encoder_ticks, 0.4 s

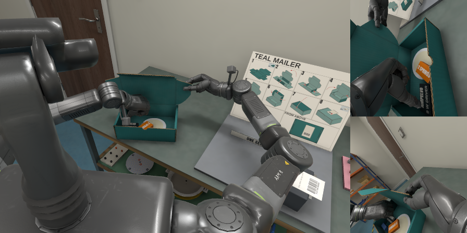R joints 78 42 -64 64 143 -48 1, 652 -150 981, -18 94 -30, 97 21 9, 0, tips 15 39 124, 24 52 126, 6 53 125, -10 43 56, -22 42 51. L joints 79 29 -73 96 50 -61 3, 595 37 854, 35 15 -92, -53 85 -6, 32, tips 15 15 122, 19 -30 81, 5 -35 68, -10 -40 66, -22 -39 60. Torso joints 205. Base. Camera -83 -154 1441, 76 5 -65, 8 -100 3
2933,2528,1320,2771,3676,1502,2060,0,15,39,124,24,52,126,6,53,125,-10,43,56,-22,42,51,2947,2372,1222,3138,2616,1356,2082,32,15,15,122,19,-30,81,5,-35,68,-10,-40,66,-22,-39,60,205,0,0,2048

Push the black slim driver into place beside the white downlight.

2933,2527,1318,2770,3674,1502,2060,0,18,55,117,21,42,122,6,49,124,-10,43,56,-22,42,51,2937,2368,1213,3136,2592,1363,2086,34,16,14,122,19,-31,79,5,-37,67,-10,-40,66,-21,-40,59,205,0,0,2048
